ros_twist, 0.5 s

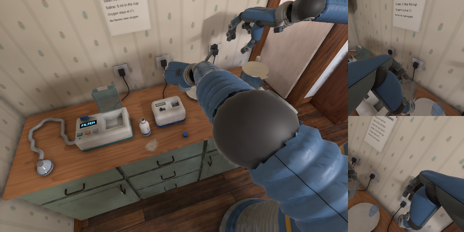R 581 -581 1137, 31 -15 -94, 83 -44 34, 68, tips 26 28 198, 42 121 200, 11 122 200, -18 65 106. L 781 -370 1005, 7 -62 -78, -99 -10 -1, 81, tips 26 -22 198, 42 -129 200, 11 -129 200, -19 -68 90. Camera 463 306 1590, 32 -55 -77, -89 -46 -4

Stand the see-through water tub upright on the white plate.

right_twist: {linear: {x: 0.000, y: 0.000, z: 0.000}, angular: {x: 0.00, y: 0.00, z: 0.00}}
right_gripper: {position: 0.068}
right_thumb: {thumb_x: 0.000, thumb_y: 0.000, thumb_z: 0.000}
right_index: {index_x: 0.000, index_y: 0.000, index_z: 0.000}
right_middle: {middle_x: 0.000, middle_y: 0.000, middle_z: 0.000}
right_ring: {ring_x: 0.000, ring_y: 0.000, ring_z: 0.000}
left_twist: {linear: {x: -0.090, y: -0.157, z: -0.076}, angular: {x: 0.01, y: 0.01, z: -0.23}}
left_gripper: {position: 0.066}
left_thumb: {thumb_x: 0.000, thumb_y: 0.000, thumb_z: 0.000}
left_index: {index_x: 0.000, index_y: 0.000, index_z: 0.000}
left_middle: {middle_x: 0.000, middle_y: 0.000, middle_z: 0.000}
left_ring: {ring_x: 0.000, ring_y: 0.000, ring_z: 0.000}
